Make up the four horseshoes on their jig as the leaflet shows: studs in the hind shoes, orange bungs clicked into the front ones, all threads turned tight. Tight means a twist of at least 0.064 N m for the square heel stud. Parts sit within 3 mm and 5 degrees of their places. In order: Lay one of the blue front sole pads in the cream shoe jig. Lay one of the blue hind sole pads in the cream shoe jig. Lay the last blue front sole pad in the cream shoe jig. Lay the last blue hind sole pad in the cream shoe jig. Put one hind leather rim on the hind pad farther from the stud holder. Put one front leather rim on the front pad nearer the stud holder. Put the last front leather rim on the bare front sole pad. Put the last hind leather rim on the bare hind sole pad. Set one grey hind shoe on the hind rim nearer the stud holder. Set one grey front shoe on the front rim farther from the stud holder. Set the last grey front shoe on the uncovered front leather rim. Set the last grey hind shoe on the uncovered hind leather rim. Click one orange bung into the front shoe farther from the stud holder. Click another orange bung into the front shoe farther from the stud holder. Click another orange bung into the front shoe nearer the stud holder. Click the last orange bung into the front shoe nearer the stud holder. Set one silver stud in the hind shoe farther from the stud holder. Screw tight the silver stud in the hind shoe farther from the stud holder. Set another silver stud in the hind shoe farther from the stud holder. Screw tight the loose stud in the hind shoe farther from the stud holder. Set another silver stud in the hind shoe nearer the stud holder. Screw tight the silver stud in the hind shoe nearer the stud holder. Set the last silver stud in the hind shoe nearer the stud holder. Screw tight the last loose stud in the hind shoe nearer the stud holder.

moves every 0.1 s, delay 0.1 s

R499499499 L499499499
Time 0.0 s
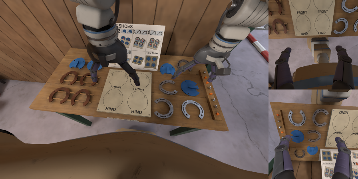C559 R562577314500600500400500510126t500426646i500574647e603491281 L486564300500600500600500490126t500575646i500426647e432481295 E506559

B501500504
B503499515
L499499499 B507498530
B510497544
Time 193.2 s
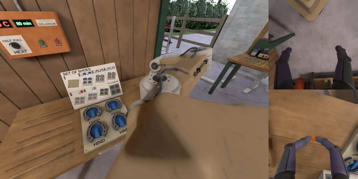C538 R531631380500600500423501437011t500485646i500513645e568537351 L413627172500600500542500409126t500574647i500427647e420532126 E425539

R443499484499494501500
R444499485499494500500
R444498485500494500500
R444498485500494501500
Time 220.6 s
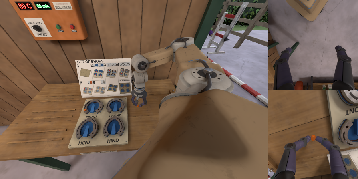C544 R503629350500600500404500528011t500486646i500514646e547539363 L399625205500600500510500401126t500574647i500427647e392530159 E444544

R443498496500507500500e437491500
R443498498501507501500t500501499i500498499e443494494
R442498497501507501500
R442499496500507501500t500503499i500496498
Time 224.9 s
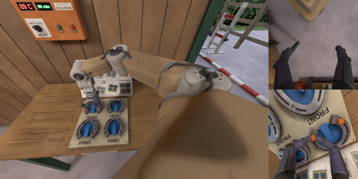C544 R440635347500600501415499552011t500486646i500513646e489543342 L400626205500600500510500401126t500574647i500427647e392531159 E444544

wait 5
Rt500508497i500488495
Rt500515494i500479490
Rt500518491i500473486
Rt500513495i500481492
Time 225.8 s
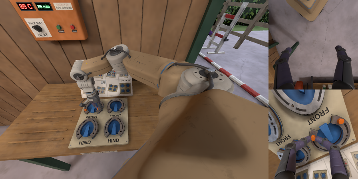C544 R440635347500600501415499552008t500487645i500512646e489543342 L400626205500600500510500401126t500574647i500427647e392531159 E444544

R502500500t500507497i500489496
hold
R502501500t500509496i500485494
R502502500t500512495i500483492
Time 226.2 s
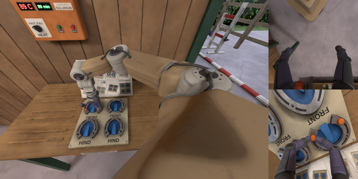C544 R440635347500600501415499552009t500487645i500513646e489544342 L400626205500600500510500401126t500574647i500427647e392531159 E444544

R502503500t500513494i500480491
R502503500t500515493i500478489
R502504500t500517492i500475488
R502505500t500517492i500474487
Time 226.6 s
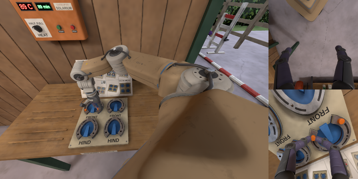C544 R440636347500600501415499552008t500487645i500512645e489544342 L399626205500600500510500401126t500574647i500427647e392531159 E444544

hold
hold
R503505500t500521489i500469482
R503506500t500532479i500455466
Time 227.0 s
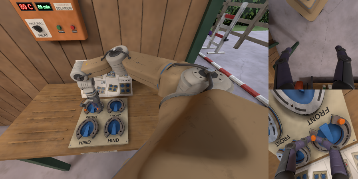C544 R440636348500600501415499552008t500488645i500512645e489544342 L399626205500600500510500401126t500574647i500427647e392531160 E444544

R503507500t500536475i500451459
R502508500
R502509500
R502509500
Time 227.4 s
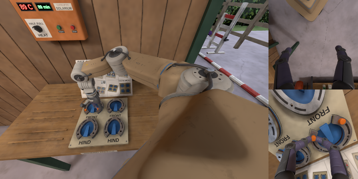C544 R440637348500600501415499552006t500489644i500512645e489545342 L399626205500600500510500401126t500574647i500427647e392531160 E444544

R503509500
R503510500
R503511500
R503512500
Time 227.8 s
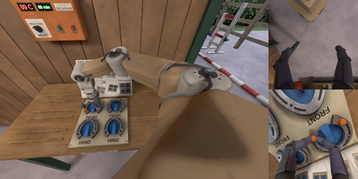C544 R440638348499600501415499552006t500489643i500512644e488545342 L399626206500600500510500401126t500574647i500427647e391531160 E444544

hold
hold
R503505499t500531481i500455468
R503500500t500526485i500461475
R502499500t500521490i500468482
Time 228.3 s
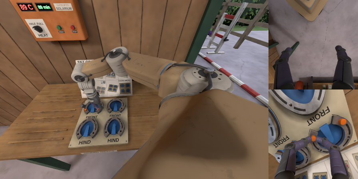C544 R440637348499600501415499552007t500489644i500512645e489545342 L399626206500600500510500401126t500574647i500427647e392531160 E444544

R502499499t500516493i500475488
R502498499t500510497i500484494
Rt500508497i500487495
Rt500505499i500491497
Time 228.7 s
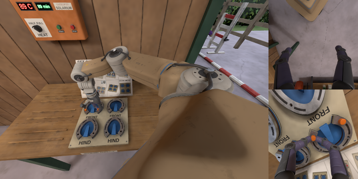C544 R440637347500600501415499552008t500488645i500512646e489545342 L400626205500600500510500401126t500574647i500427647e392531159 E444544

hold
Rt500504499i500493498
hold
Rt500504499i500494498
Rt500501499i500498499
Rt500499500i500501500
Rt500497500i500503500
Rt500495500i500504500
hold
Rt500497500
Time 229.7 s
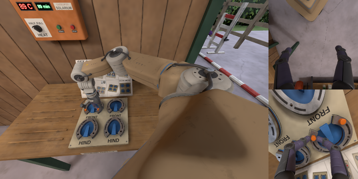C544 R440637347500600501415500552017t500483646i500517646e489545342 L400626205500600500510500401126t500574647i500427647e392531159 E444544

Ri500502500
Rt500499500
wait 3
R502495500
R502492500
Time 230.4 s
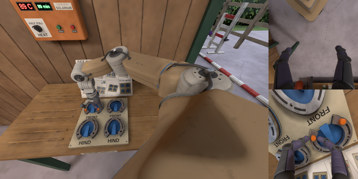C544 R440637347500600501415500552022t500481646i500519646e489545342 L400626205500600500510500401126t500574647i500427647e392531159 E444544

R502490499
R503489499
R502489499
R501491499
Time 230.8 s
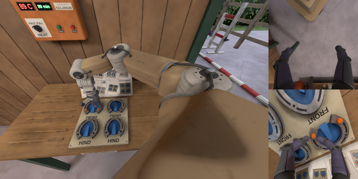C544 R440632347500600501415499552022t500481646i500519646e490542343 L400626205500600500510500401126t500574647i500427647e392531159 E444544

R502494499
R502497499
R502499499e496498498
Re497498498
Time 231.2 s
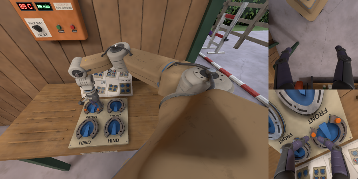C544 R440631347500600500415500552022t500481646i500519646e490540343 L400626205500600500510500401126t500574647i500427647e392531159 E444544

hold
hold
Rt500504500i500495500
hold
hold
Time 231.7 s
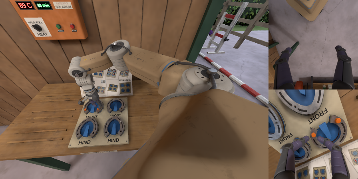C544 R440630347500600501415499552018t500482646i500517647e490540343 L400625205500600500510500401126t500574647i500427647e392530159 E444544

Rt500504500i500495500
Ri500495500
Rt500504500i500495500
Rt500504500i500495500
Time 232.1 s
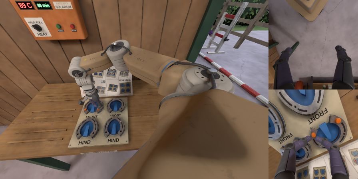C544 R440630347500600501415499552008t500487646i500512647e490540343 L400625205500600500510500401126t500574647i500427647e392530159 E444544

Rt500504500i500495500
Rt500504501i500495500
Rt500504501i500496500
Rt500504500i500497500
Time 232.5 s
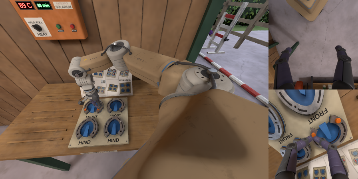C544 R440630347500600501415499552000t500491646i500507647e490540343 L400625205500600500510500401126t500574647i500427647e392530159 E444544

Rt500510495i500484492
Rt500516491i500475486
Rt500509496i500485493
Rt500502499i500494498
Ri500495498
R502502500
R501506500t500503498
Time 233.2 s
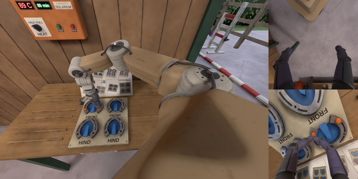C544 R440631347500600501415499552000t500493646i500506647e490540343 L400625205500600500510500401126t500574647i500427647e392530159 E444544

R501506499
R502503499t500502498
R502502499i500496498
R503504499
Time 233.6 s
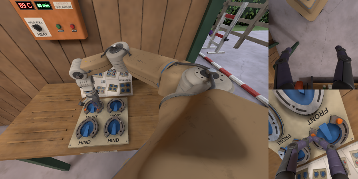C544 R440633347500600501415499552000t500492645i500505646e490541343 L400625205500600500510500401126t500574647i500427647e392530159 E444544

R503506499
R503507498
R503509497499500500500
R503511497t500517491i500477487
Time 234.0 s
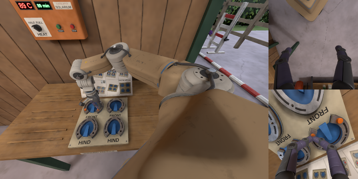C544 R440634348499600501415499552000t500491645i500504644e489542343 L399625205500600500510500401126t500574647i500427647e392530159 E444544

Rt500531479i500461469
Rt500538471i500453455
R503509498i500453456
Ri500454457
R503508498t500507496i500489495
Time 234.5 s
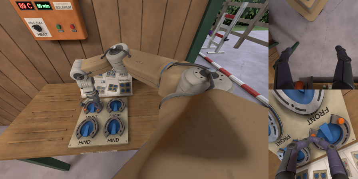C544 R440634348499600501415499552000t500493644i500502643e489542343 L399625205500600500510500401126t500574647i500427647e392530160 E444544

R503504498t500521487i500470480
R503500498t500533475i500457460
R502496498
R502490499
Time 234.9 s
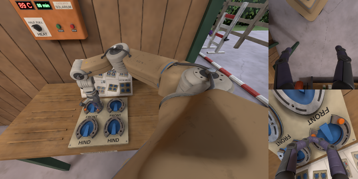C544 R440634347500600500415500552000t500493644i500502642e490542342 L400625205500600500510500401126t500574647i500427647e392530159 E444544

R502485499
R502484499
R502488500
R502492500e496492498
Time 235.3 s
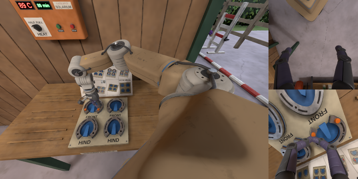C544 R440628347499600500415499552000t500493644i500502642e491539344 L400625205500600500510500401126t500574647i500427647e392530159 E444544

hold
hold
Rt500529479i500462468
Rt500523484i500468476
R504498500t500520487i500473480
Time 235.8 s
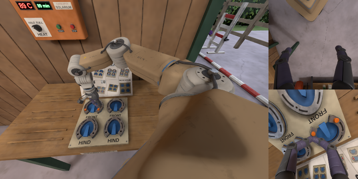C544 R440628347500600500415499552000t500493644i500502643e490537343 L400625205500600500510500401126t500574647i500427647e392530159 E444544

R513498501500499500500t500512492i500483488
R524499503500497500500t500497499i500503500
R540500507500495500500t500485502i500519504
R552500509500494500500t500485503i500521505
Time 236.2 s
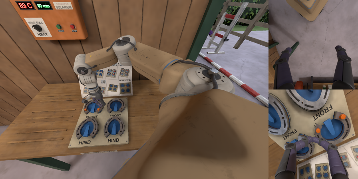C544 R450628349500600501413499549002t500488643i500506643e500537351 L400625205500600500510500401126t500574647i500427647e392530159 E444544

R558500510500493500500t500489502i500516504
R558500510499493500500t500497501
R559500510499493500500i500501500e552496517
R559499509500493499500t500501500i500499500
